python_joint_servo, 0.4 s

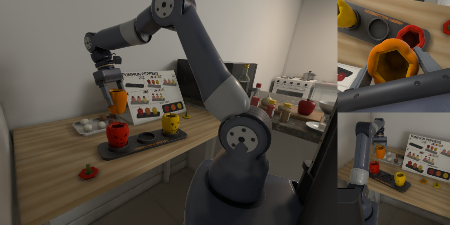R joints 11 44 56 -4 100 -11, 530 -103 1051, -35 0 -94, -1 100 0, 81. Torso joints 508. Base. Camera 116 431 1237, 32 -89 -33, -93 -35 5
arm.servo_j([0.185, 0.762, 0.978, -0.070, 1.751, -0.196])
arm.gripper.move(0.081)
torso.move(0.508)
base.move(0.000, 0.000, 0.000)

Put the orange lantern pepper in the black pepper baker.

arm.servo_j([0.198, 0.542, 1.316, -0.250, 1.549, -0.733])
arm.gripper.move(0.071)
